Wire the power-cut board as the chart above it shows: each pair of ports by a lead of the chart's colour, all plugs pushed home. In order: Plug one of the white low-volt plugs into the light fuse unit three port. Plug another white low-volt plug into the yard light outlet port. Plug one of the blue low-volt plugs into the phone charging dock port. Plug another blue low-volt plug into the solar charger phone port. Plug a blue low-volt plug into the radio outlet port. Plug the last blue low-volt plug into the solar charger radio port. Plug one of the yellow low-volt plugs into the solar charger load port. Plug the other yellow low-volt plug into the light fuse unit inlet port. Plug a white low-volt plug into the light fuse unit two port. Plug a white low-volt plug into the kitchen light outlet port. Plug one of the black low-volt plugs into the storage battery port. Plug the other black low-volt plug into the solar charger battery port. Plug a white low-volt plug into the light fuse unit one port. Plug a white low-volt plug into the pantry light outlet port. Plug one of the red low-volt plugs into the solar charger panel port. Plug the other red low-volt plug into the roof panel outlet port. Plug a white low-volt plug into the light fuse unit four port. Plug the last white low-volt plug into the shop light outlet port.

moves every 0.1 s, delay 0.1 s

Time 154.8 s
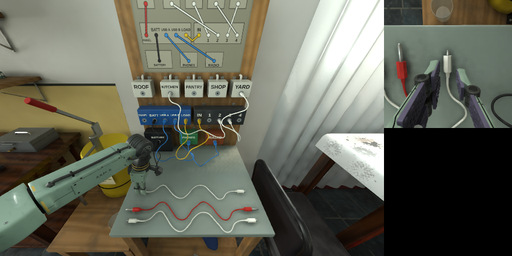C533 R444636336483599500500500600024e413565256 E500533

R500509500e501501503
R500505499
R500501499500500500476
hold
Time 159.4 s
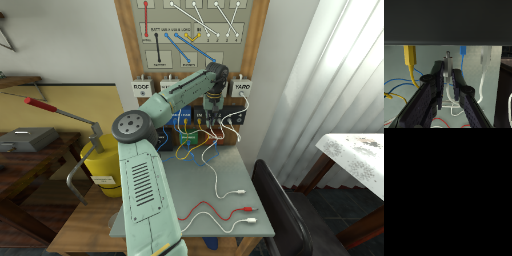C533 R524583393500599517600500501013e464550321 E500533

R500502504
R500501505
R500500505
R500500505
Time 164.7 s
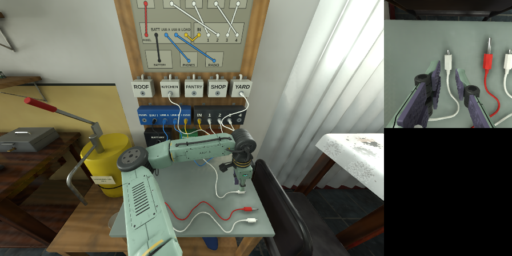C533 R554631336517598500502500400023e455584323 E500533

R500518500e499506499
R500513500e499505499
R500509500
R500505500
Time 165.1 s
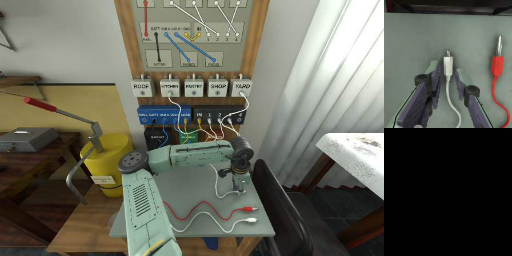C533 R554638335517598500503500400023e454588323 E500533

R500502500500500500477
hold
hold
hold
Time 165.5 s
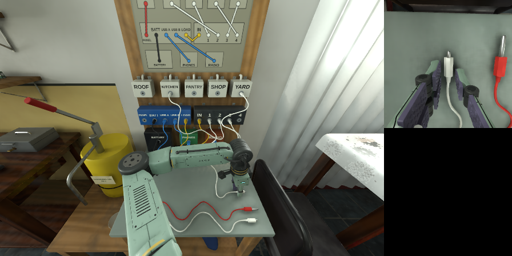C533 R554640336517598501503500400019e454589323 E500533

hold
hold
hold
hold
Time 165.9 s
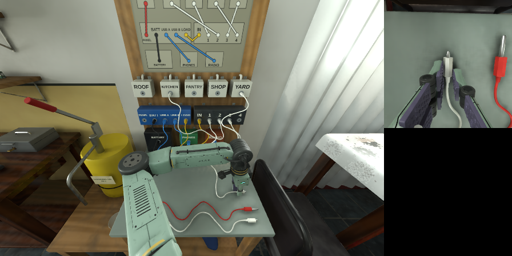C533 R554640336517598501502500400013e454589323 E500533

R500499500
R499491500
R498480502
R493467506500499500500
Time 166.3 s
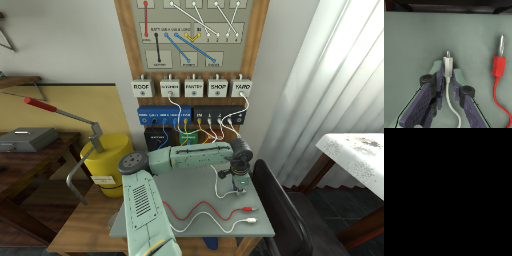C533 R554639335518598500502500400013e454588323 E500533

R487457511500496500500
R479452516500488500500e487473491
R473451520500480500500e483469487
R470452523500475500500e485470486
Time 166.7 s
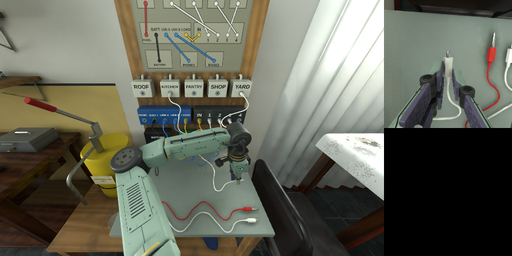C533 R548621340518598502511500401013e451580321 E500533

R467452526500472501500e485471485
R467454527500471501500e489472486
R469454528500470500500e494469487
R473454529500471500500e499468489
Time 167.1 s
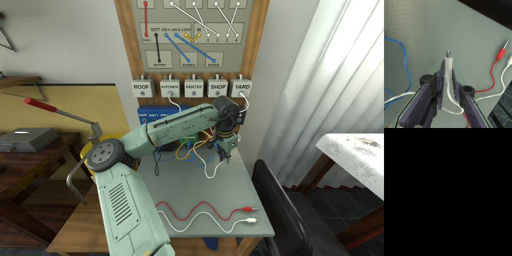C533 R534601350515598509549500413013e444567314 E500533

R475451531500470500500e504466491
R476452531500471500500e509467494
R475453531500471501500e511468494
R474452530501471501500e514467494
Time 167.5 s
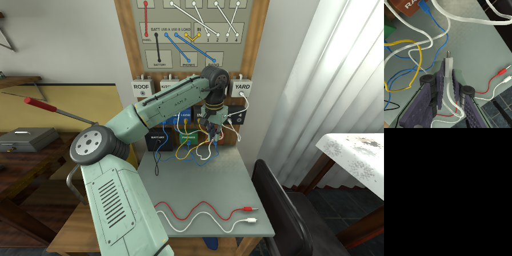C533 R523580363511598514581499442013e446553310 E500533

R474451528501471501500e517468495
R474451528501471501500e521469496
R476454528501474501500e526472499
R479462528501482501500e527479503
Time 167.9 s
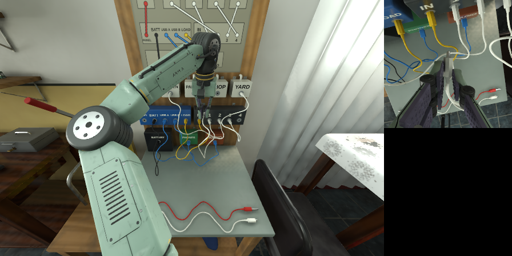C533 R512559376503599517598500482013e453540309 E500533

R482470528501490500500e527485506
R487484527
R491495524501499501500
R496501519
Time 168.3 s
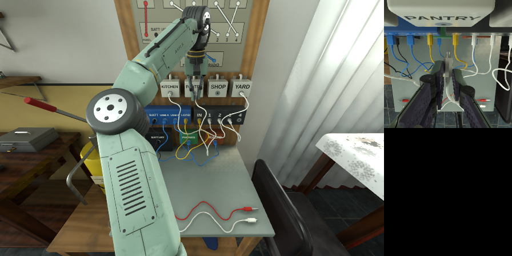C533 R504545387501599517600499500013e465533311 E500533

R499503512
R500503506
R500502502
hold
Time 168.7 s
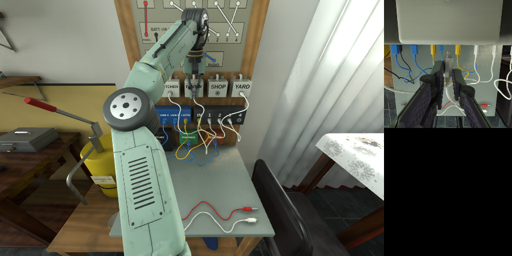C533 R503545393500598518600500501013e469533314 E500533

hold
R500501501
R501501503
R501501504499499500500
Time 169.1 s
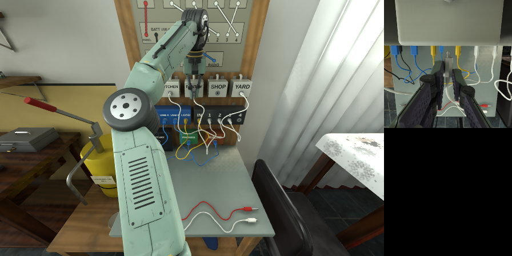C533 R503546393500598518600500501013e469534314 E500533

R501501505
R500501505
R499500505
R499500505501500500500
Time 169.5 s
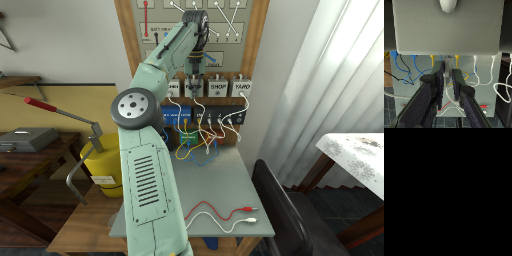C533 R503546395500599516600500501013e472534315 E500533

R501501507502500500500
R500502507
R500502508503500500500
R500503509
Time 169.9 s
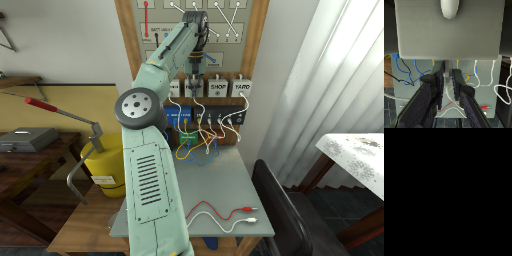C533 R503546397499599517600500502013e473534316 E500533

R501503510
R501502509
R500502509
R500503509
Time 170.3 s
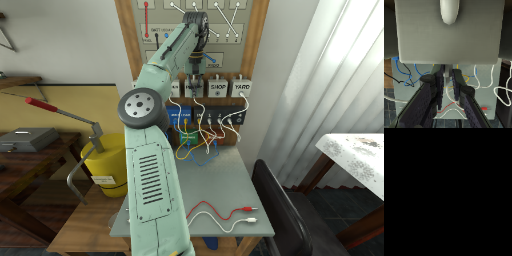C533 R503546398499598517600500502013e474534317 E500533

hold
hold
R500503504
R500503501503500500512
R500503500
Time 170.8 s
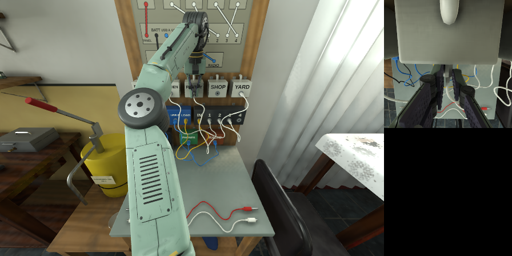C533 R503546398499598518600500502013e474534317 E500533

hold
hold
R500499499
hold
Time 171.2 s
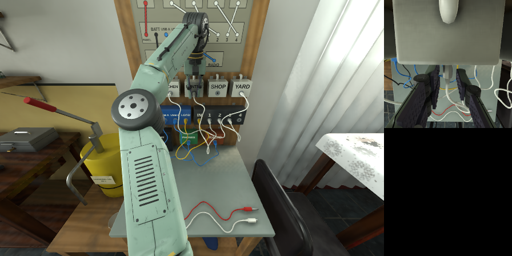C533 R503547397499598520600500502025e472535316 E500533

R500498499
R500492497
R501485493
R501480487500501500500
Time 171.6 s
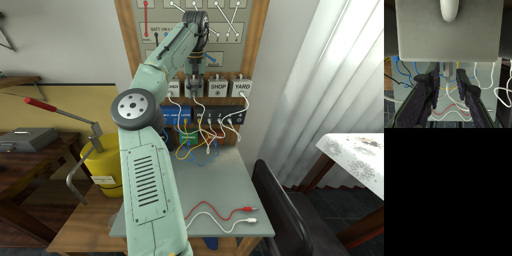C533 R503545397499598520600500502025e472534315 E500533

R503479482500502500500
R507488476500504500500
R512501471500507500500
R517514463500512500500
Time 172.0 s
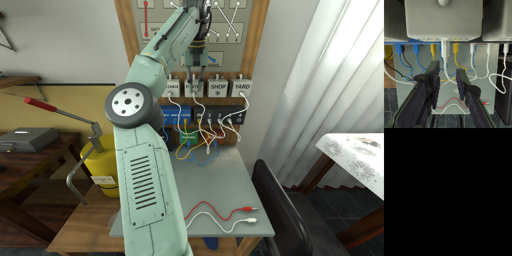C533 R505538389500598520600500498025e470531312 E500533

R521521456500517499500
R524523452500521499500
R525524451499522499500
R526525453499522500500
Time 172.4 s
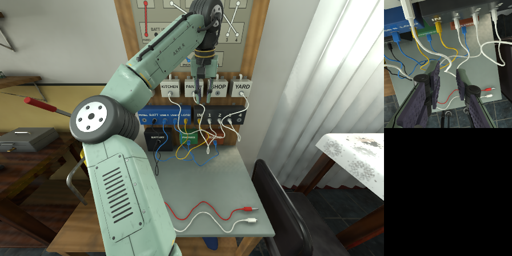C533 R513545371505598521597501475025e455536308 E500533

R527526453499522500500e484518500
R527527454499522499500e488518502
R528528455499522499500e493519506
R529529457499522499500e498520510
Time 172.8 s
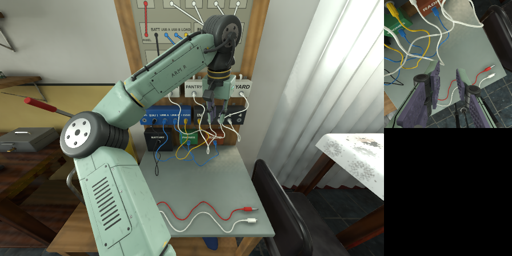C533 R525556351511597520584501446025e448544308 E500533

R531530459499522499500e502519512
R532533461499523499500e506519514
R532535465499522499500e504508507
R531540468499522499500e505508507
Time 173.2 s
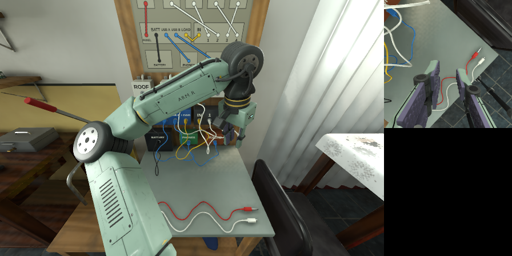C533 R537569333517597515562501422025e448552312 E500533

R528543472499522499500e509518514
R526550477499523499500e510528518
R521554483499522499500
R516556487500522499500
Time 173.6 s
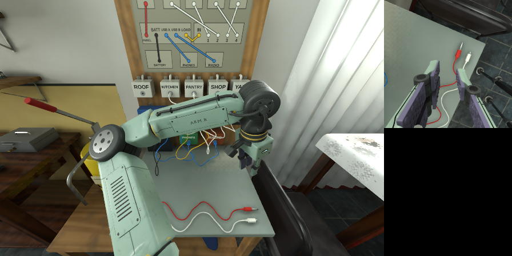C533 R549588321521597509534501406025e451559317 E500533

R511555491500520499500
R507556494500516499500e498538505
R504552497500511499500e496533501
R501540498500506499500e496522498
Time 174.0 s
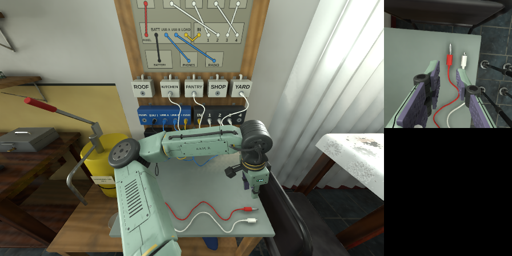C533 R555612317524597502506500400025e453576322 E500533

R500526499e497514498
R499511500500500500500
R500503500500500500500
hold
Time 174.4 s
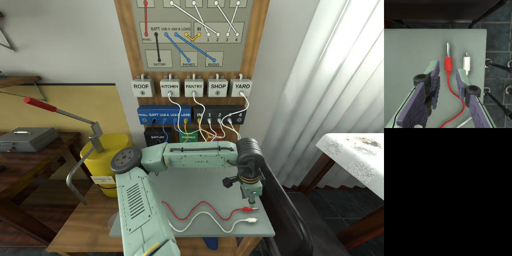C533 R555624317524597500500500400025e452582321 E500533

hold
R500506500
R501514500
R500522501
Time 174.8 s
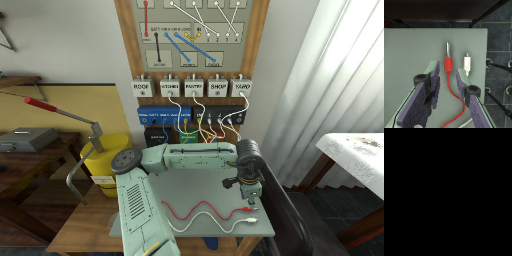C533 R555626317524597500500500400025e452583321 E500533

R500525500
R500522500
R500517500
R500513500
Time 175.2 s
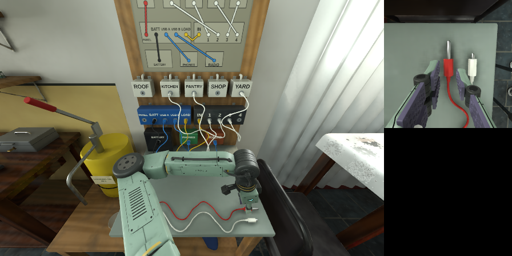C533 R555636317524597500500500400025e451589321 E500533

R500509500
R500504500
R500502500500500500475
hold
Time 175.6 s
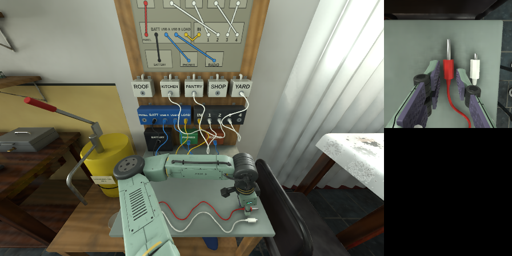C533 R555639317524597500500500400025e451591321 E500533

hold
R500501499
hold
hold
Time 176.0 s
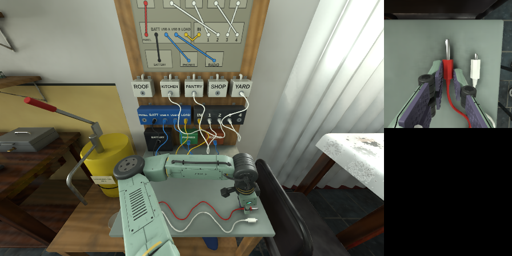C533 R555639317524597500500500400015e451591321 E500533

hold
hold
R500499500
R498492500e497492499
